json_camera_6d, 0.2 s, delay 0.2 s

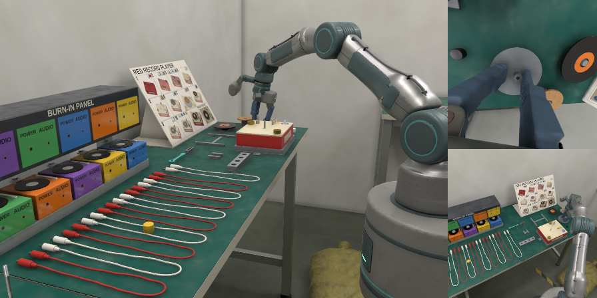R 126 -97 1590, -14 92 36, -85 -30 43, 28. Base. Camera 382, -1 -96 -29
{"arm": {"position": [0.126, -0.097, 1.590], "rotation": [-0.503, 0.248, -0.828, -0.853, -0.300, 0.428], "gripper": 0.028}, "base": [0.000, 0.000, 0.000]}

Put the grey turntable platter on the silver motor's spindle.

{"arm": {"position": [0.125, -0.096, 1.590], "rotation": [-0.503, 0.247, -0.828, -0.852, -0.301, 0.428], "gripper": 0.000}, "base": [0.000, 0.000, 0.000]}
